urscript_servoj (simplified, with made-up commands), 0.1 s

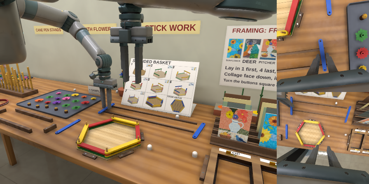R joints 79 48 -80 140 86 -96 69, 405 -198 281, 0 0 -100, 39 -92 0, 36. L joints 82 33 -125 106 69 -55 -73, 507 192 24, -1 0 -100, -42 91 0, 27. Torso joints 805. Base. Camera 50 -682 440, 59 74 -32, 78 -62 -1
right: servoj([1.3784, 0.8312, -1.4040, 2.4485, 1.5011, -1.6820, 1.2016])
right: rq_move(184)
left: servoj([1.4276, 0.5841, -2.1863, 1.8547, 1.2080, -0.9567, -1.2797])
left: rq_move(202)
set_torso([0.805])
set_base([0.000, 0.000, 0.0000])

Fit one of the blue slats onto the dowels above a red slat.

left: servoj([1.4220, 0.5837, -2.1870, 1.8514, 1.2007, -0.9534, -1.2774])
set_base([0.000, 0.000, 0.0003])
